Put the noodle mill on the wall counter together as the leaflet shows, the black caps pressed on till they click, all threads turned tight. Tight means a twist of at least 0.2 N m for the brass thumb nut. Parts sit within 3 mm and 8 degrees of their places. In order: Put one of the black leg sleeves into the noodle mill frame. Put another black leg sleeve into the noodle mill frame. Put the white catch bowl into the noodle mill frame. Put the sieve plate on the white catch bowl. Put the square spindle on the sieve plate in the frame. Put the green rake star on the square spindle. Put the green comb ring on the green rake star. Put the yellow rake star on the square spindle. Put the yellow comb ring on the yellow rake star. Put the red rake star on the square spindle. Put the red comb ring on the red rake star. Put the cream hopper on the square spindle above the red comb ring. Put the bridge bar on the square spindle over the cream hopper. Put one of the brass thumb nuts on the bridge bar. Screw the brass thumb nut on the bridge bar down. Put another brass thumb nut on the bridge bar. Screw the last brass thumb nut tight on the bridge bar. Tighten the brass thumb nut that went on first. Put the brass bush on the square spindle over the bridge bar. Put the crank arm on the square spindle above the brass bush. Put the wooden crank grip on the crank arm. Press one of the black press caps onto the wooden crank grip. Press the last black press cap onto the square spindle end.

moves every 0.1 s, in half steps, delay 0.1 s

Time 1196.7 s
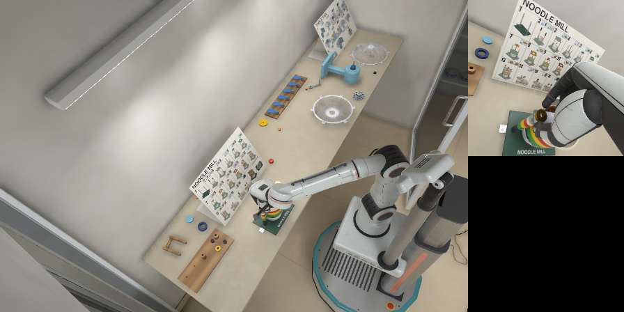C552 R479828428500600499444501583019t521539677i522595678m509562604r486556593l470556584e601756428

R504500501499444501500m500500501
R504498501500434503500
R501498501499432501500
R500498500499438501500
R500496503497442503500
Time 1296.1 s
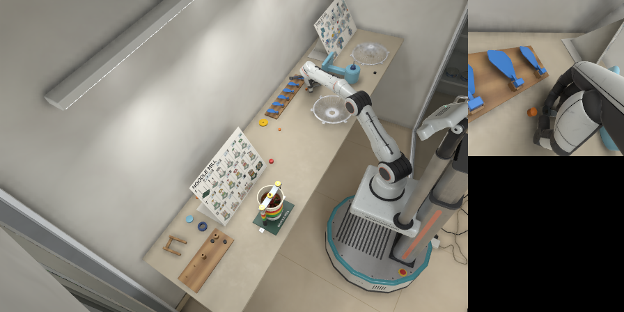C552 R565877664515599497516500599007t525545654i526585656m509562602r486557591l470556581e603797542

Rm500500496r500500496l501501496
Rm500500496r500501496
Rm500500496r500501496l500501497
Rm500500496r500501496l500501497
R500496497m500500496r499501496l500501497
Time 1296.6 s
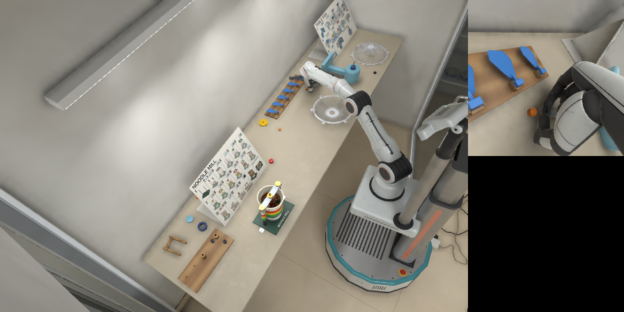C552 R565877664515599497516500599007t525545655i526585656m509562595r486558585l470557576e603797542

R500486497i501493497m500501496r499501496l500501497
R504470496
R514448491m500502498r500502498l500501499
R524436484
R529432478
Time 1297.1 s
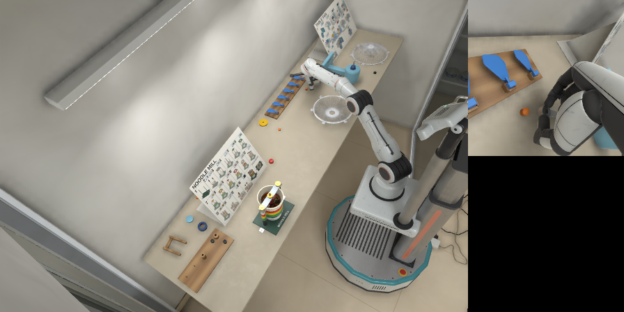C552 R567870663515599497516500599007t525545655i525585656m509564590r486559580l469559572e604795541

R532436475m500500499r499502499
R528450480
R518468487
R508484494
hold
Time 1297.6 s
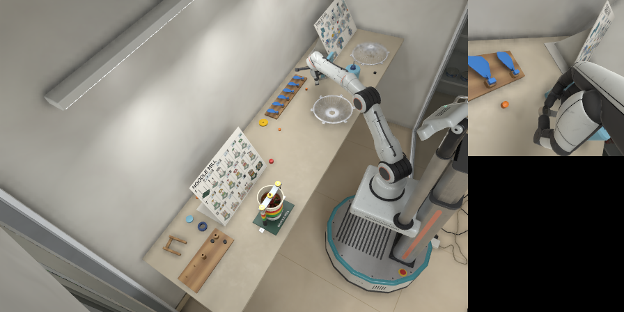C552 R573858659514599498516500599008t525545655i525585656m509564589r485561579l469559572e609785535

hold
R500498497
B500501500
B500505500
B501512500
B501520500
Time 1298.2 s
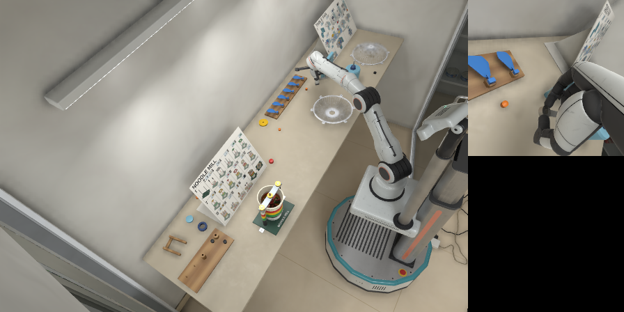C552 R573858658515599497516501599008t525545655i525585656m509564589r485561579l469559572e609785534

B501529500
B502537500
R501496496501500499500 B502544500
B503550500
B503556500
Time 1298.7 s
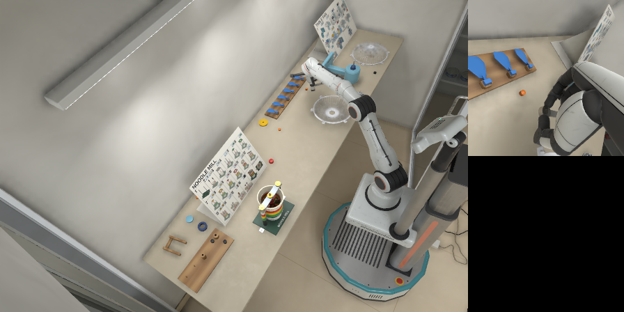C552 R564858644515599497516500599008t525545655i525585656m509564589r485561579l469559572e600785520

B503560500
B503564500
B503567500
B503569500
B503570501
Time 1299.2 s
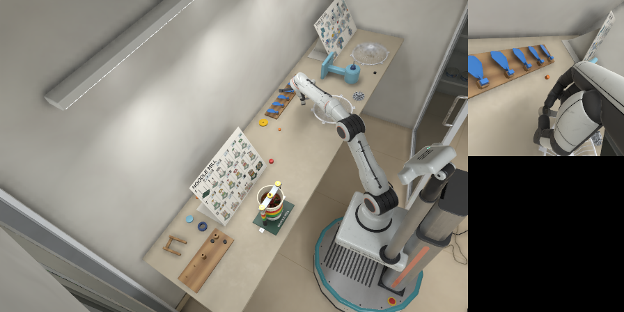C552 R545858616515599497516500599008t525545655i525585656m509564589r485561579l469559572e581785492

B503570501
B504568500
B504567500
B503562500
B503558500
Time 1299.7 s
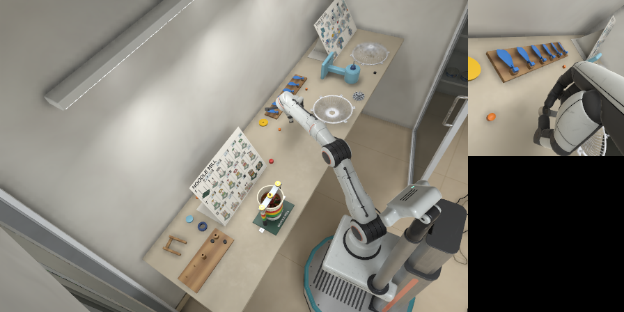C552 R525857584515599498516500599008t525545655i525585656m509564589r485561579l469559572e561785460

B503552500
B502546500
B502540500
B502534500
B501526500
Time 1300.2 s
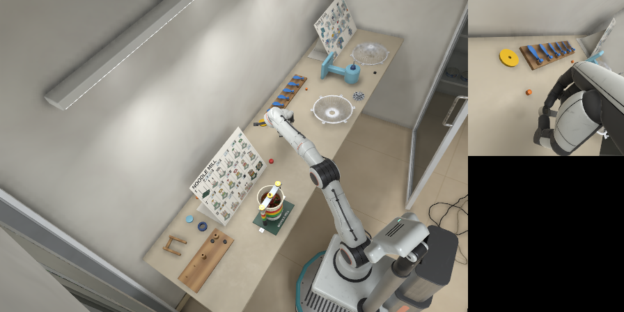C552 R510857560515599498516500599008t525545655i525585656m509564589r485561579l469559572e546785436

B501517500
B500508500
hold
R501498499499500501500
hold
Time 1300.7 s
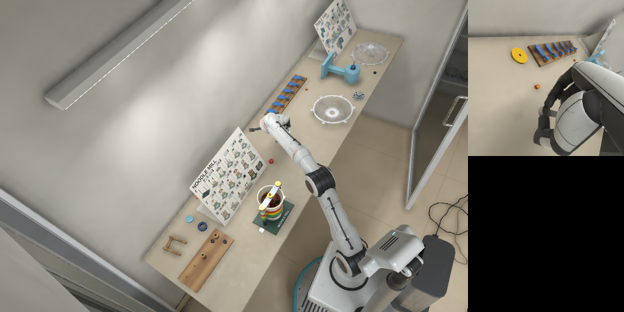C552 R505857553515599498516500599008t525545655i525585656m509564589r485561579l469559572e541785429

hold
R498488482500504500500
R498478465500508500500
R493466444500510500500
R491458425500514500500
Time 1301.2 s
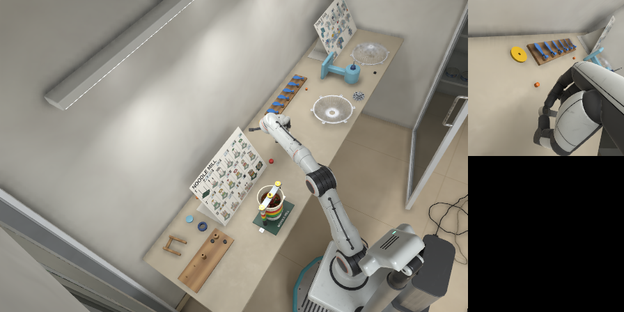C552 R505856550515599497519501598008t525545655i525585656m509564589r485561579l469559572e542782427

R487450410500518500500
R488448403499522499500
R486450398497522497500
R485452397497522497500
R486456396499522499500
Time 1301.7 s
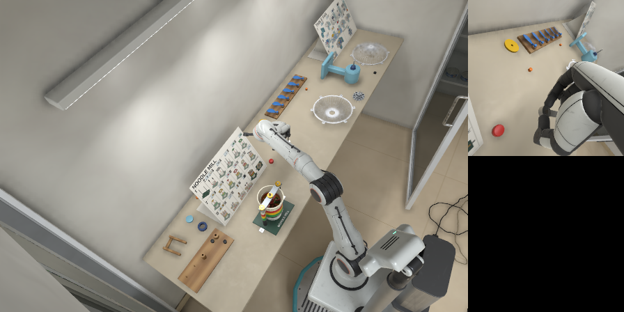C552 R502844527513599495535500594008t525545655i525585656m509564589r485561579l469559572e544770411

R488460397496522499500
R486464396496522499500
R486466393496522499500
R486468390497522497500
R486470393496522499500
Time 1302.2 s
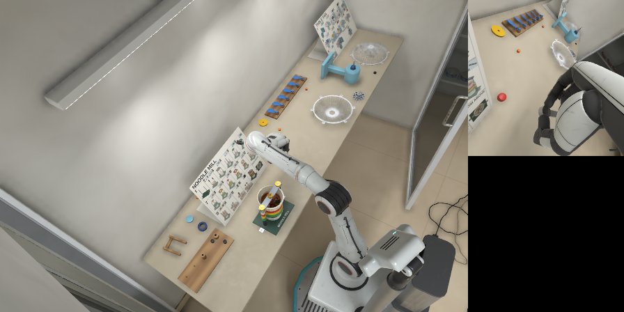C552 R499833498512599493554500584008t525545655i525585656m509564589r485561579l469559572e547763396

R486472393496522499500
R486472393496522499500
R485472391496524499500
R486472393496524499500
R488470394494522497500
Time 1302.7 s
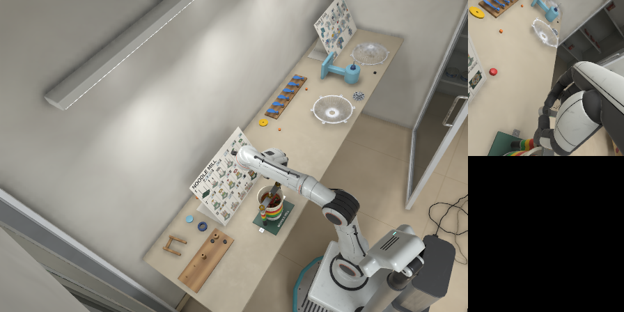C552 R495826469510599491570500571008t525545655i525585656m509564589r485561579l469559572e551759385

R488468394496522499500
R488470403496520499500
R490476415496518499500
R492496442496512499500
R495514470496506499500
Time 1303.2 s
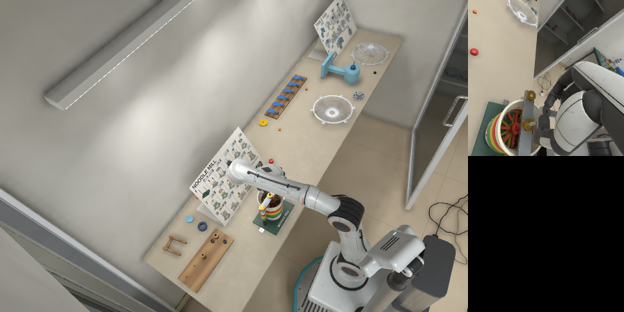C552 R492818442508599489583500556008t525545655i525585656m509564589r485561579l469559572e554758379

R500516489
R501506499496502499500
hold
hold
R501500499
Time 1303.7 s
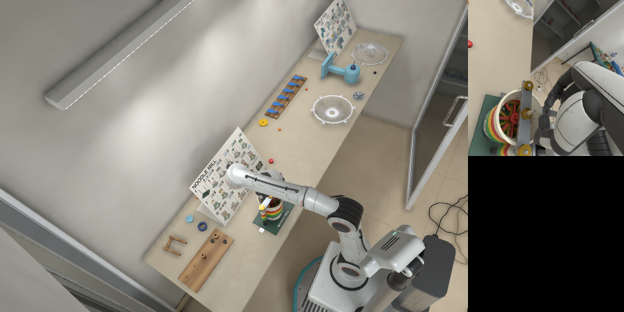C552 R492820439508599487584500554008t525545655i525585656m509564589r485561579l469559572e553758379

hold
R499500501497500500500
R495504509494504497500
R492510512491506495500
R490514513491506495500
R493516510494504497500
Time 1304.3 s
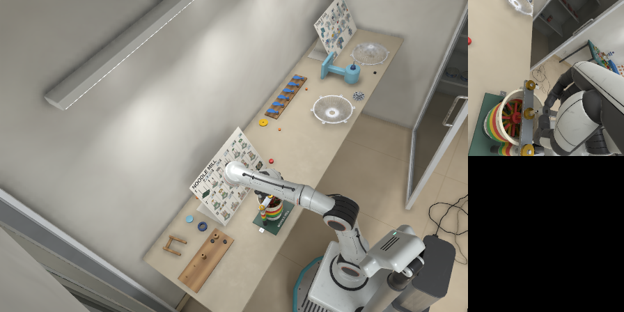C552 R490822440510598483586500552008t525545655i525585656m509564589r485561579l469559572e549759382

R499516504
R503516500500500500500
R503516500
R501512499
R501502499500500500500
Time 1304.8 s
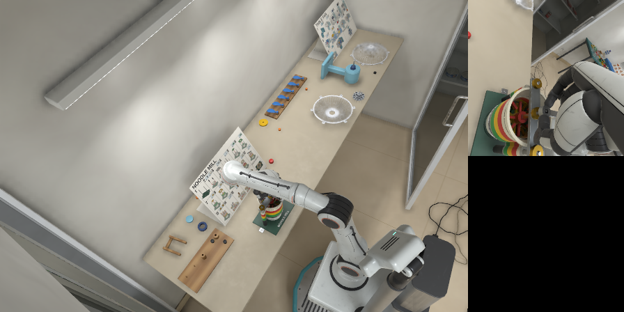C552 R489827441511597480587500550008t525545655i525585656m509564589r485561579l469559572e546760384

R501498499
hold
hold
hold
R503498500
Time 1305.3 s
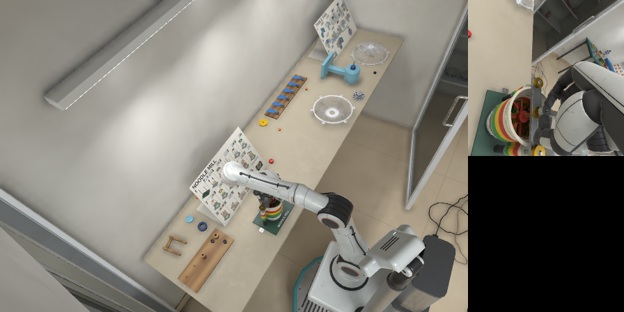C552 R489827441512597480587500550008t525545655i525585656m509564589r485561579l469559572e546760384

R504498501
R504500501
hold
hold
hold
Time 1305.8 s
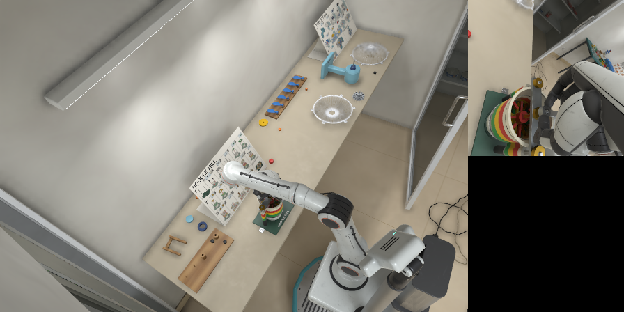C552 R490828441511597480587500550008t525545655i525585656m509564589r485561579l469559572e546760384

hold
hold
hold
R501502501500498500500
R501506501500494500500
hold
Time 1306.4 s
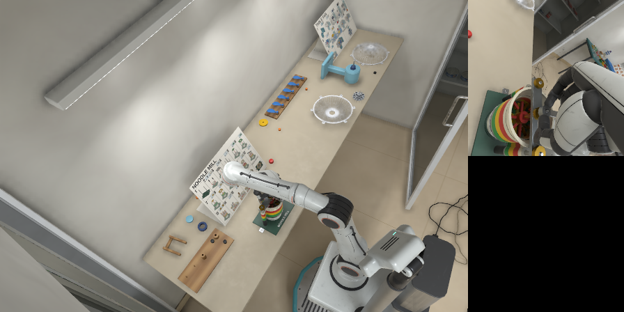C552 R489828441512597480586500551008t525545655i525585656m509564589r485561579l469559572e546760384

R504502498t501505498i501495498
Rt500502499i500498499
Rt500499500i500501500
Rt500499500
Rt500498500i500502500
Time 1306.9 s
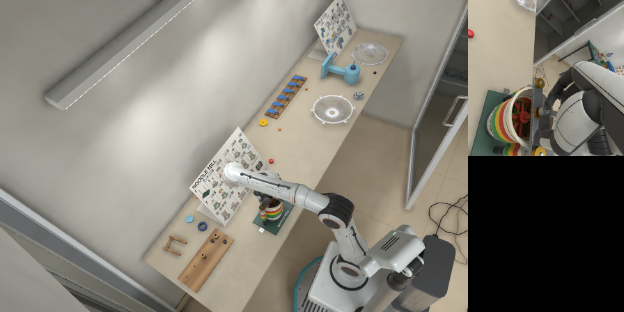C552 R490828441512597480585500552009t524544654i525586656m509564589r485561579l469559572e547760383

Rt500498500i499502500
Rt500494500i499507500m500499503r500499502l500499502
Rt500493500i499509500m500499508l500500504
Rt500496500i499507500m500497511r500497508l500499505
Rm500498510r500498505l501497508
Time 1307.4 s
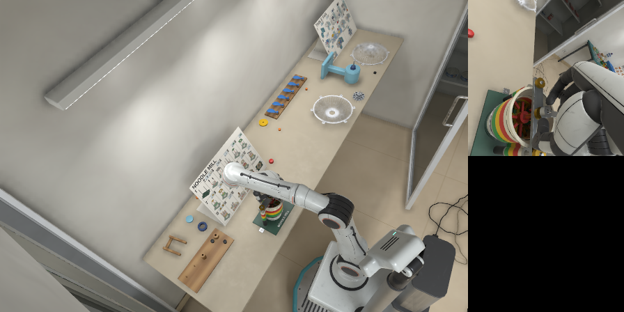C552 R490829441512597480585500552020t524537654i524595656m509563594r485560582l468559575e547760384

Rm500500508r501496506
Rr501498505l501499503
Rm500501503l501500503
Rr500500503
Rr499501502
